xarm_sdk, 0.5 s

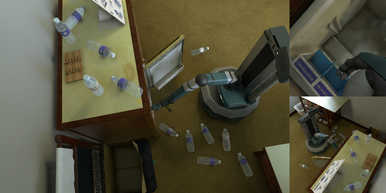R 788 104 240, 41 3 -91, 90 14 41, 72, tips 15 3 124, 21 91 125, 4 90 125. Base. Camera 716 630 2001, 7 -36 -93, -99 11 -12
arm.set_servo_cartesian([787.9, 103.8, 239.9, 155.5, 1.6, 97.9])
arm.set_gripper_position(640)
arm.move_thumb(15.0, 3.1, 124.1)
arm.move_index(21.1, 90.7, 125.3)
arm.move_middle(4.5, 90.1, 125.4)
base.move(0.0, 0.0, 0.0)

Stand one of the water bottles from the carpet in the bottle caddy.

arm.set_servo_cartesian([705.3, 158.6, 223.2, 154.7, 11.0, 109.1])
arm.set_gripper_position(662)
arm.move_thumb(15.0, 2.1, 123.8)
arm.move_index(21.0, 91.4, 125.2)
arm.move_middle(4.5, 92.3, 125.5)
base.move(-0.1, 0.0, 0.0)
